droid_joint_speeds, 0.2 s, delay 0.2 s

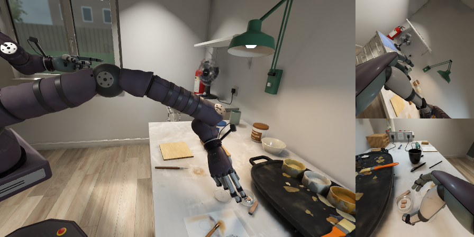R joints 29 55 -31 49 137 -60 -34, 520 -795 55, 24 -53 -82, -91 -41 0, 75, tips 15 -4 140, 24 85 140, 6 87 140, -9 32 71, -22 32 63. L joints -28 -1 25 143 28 -45 58, 430 -117 430, 31 -95 3, -95 -31 0, 82, tips 15 25 137, 15 -109 141, 7 -35 80, -9 -32 70, -23 -31 63. Torso joints 505. Camera 31 -852 458, 78 51 -35, 56 -83 4

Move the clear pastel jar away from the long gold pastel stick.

[0.05, 0.06, 0.01, -0.12, 0.03, -0.03, -0.05, 0.44, 0.000, 0.026, 0.000, 0.000, -0.017, 0.000, 0.000, -0.001, -0.005, 0.000, 0.000, -0.016, -0.004, 0.000, -0.011, 0.00, 0.00, 0.00, 0.00, 0.00, 0.00, 0.00, 0.28, 0.000, 0.000, 0.000, 0.000, 0.000, 0.000, 0.000, 0.000, 0.000, 0.000, 0.000, 0.000, 0.000, 0.000, 0.000, 0.000]
